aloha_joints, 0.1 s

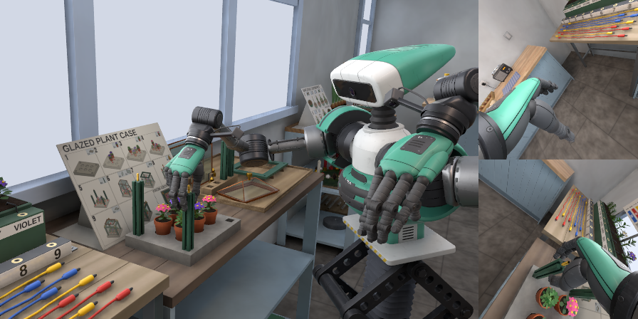R joints 81 22 -53 90 67 -81 6, 561 16 160, 0 1 -100, 63 77 1, 36, tips 15 21 125, 23 72 126, 6 72 126, -10 40 62, -22 39 56. L joints 80 129 -37 123 104 -81 29, 299 484 302, 0 1 -100, -91 -42 0, 96, tips 15 12 123, 21 -106 124, 4 -106 125, -13 -107 122, -28 -104 102. Torso joints 220. Base. Camera 648 1028 550, -20 -94 -26, -98 19 5
[1.394, 2.249, -0.653, 2.141, 1.812, -1.408, 0.498, 1.00, 0.015, 0.012, 0.123, 0.021, -0.106, 0.124, 0.004, -0.106, 0.125, -0.013, -0.107, 0.122, -0.028, -0.104, 0.102, 1.412, 0.385, -0.928, 1.565, 1.176, -1.415, 0.108, 0.37, 0.015, 0.021, 0.125, 0.023, 0.072, 0.126, 0.006, 0.072, 0.126, -0.010, 0.040, 0.062, -0.022, 0.039, 0.056, 0.220, 0.000, 0.000, 0.000]

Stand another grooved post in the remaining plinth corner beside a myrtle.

[1.394, 2.250, -0.654, 2.141, 1.812, -1.408, 0.497, 1.00, 0.015, 0.012, 0.123, 0.021, -0.106, 0.124, 0.004, -0.106, 0.125, -0.013, -0.107, 0.122, -0.028, -0.104, 0.102, 1.441, 0.373, -0.916, 1.551, 1.190, -1.440, 0.110, 0.38, 0.015, 0.021, 0.125, 0.023, 0.072, 0.126, 0.006, 0.072, 0.126, -0.010, 0.040, 0.066, -0.021, 0.039, 0.058, 0.220, 0.000, 0.000, 0.000]
